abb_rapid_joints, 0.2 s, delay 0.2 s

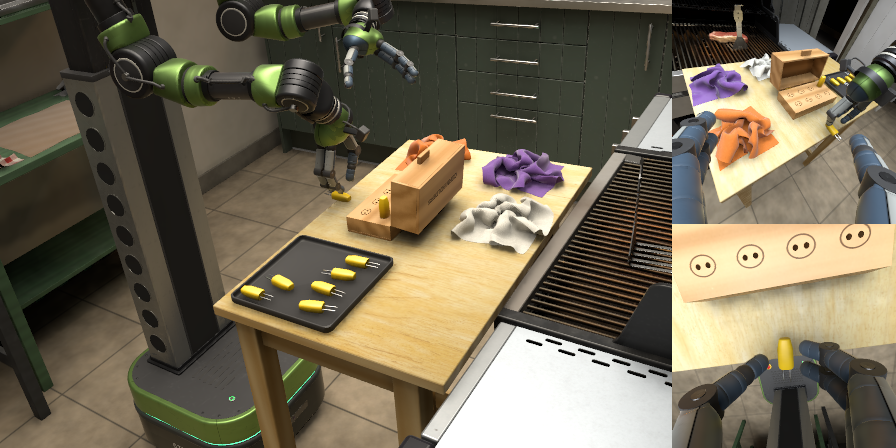R joints -7 16 77 41 -83 99, 577 -81 48, 3 3 -100, -7 -100 -3, 30, tips 0 -24 145, 12 23 147, -12 23 146. L joints 16 -2 101 73 -100 32, 547 141 177, 67 -55 -50, -58 -81 12, 126, tips 0 75 145, 12 -74 147, -12 -74 147. Torso joints 842. Base. Camera 1309 -1099 687, -52 69 -51, 83 54 -11
T_ROB_R: MoveAbsJ [-7.4,16.4,76.7,40.8,-83.5,99.2], vmax, fine, tool0;
T_ROB_R: g_MoveTo 29.7;
T_ROB_R: Set_thumb [0.0,-23.9,145.4];
T_ROB_R: Set_index [11.5,22.9,146.5];
T_ROB_R: Set_middle [-11.5,22.8,146.5];
T_ROB_L: MoveAbsJ [15.8,-1.8,101.2,73.2,-99.9,32.4], vmax, fine, tool0;
T_ROB_L: g_MoveTo 126.1;
T_ROB_L: Set_thumb [0.0,75.2,145.4];
T_ROB_L: Set_index [11.5,-74.1,146.5];
T_ROB_L: Set_middle [-11.5,-74.1,146.5];
Set_torso [841.7];
Set_base [0.0,0.0,0.0];

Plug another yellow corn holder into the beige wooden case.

T_ROB_R: MoveAbsJ [-8.3,16.0,75.3,39.0,-82.3,100.9], vmax, fine, tool0;
T_ROB_R: g_MoveTo 29.4;
T_ROB_R: Set_thumb [0.0,-24.0,145.4];
T_ROB_R: Set_index [11.5,22.6,146.2];
T_ROB_R: Set_middle [-11.5,22.5,146.4];
Set_base [0.0,0.1,0.0];
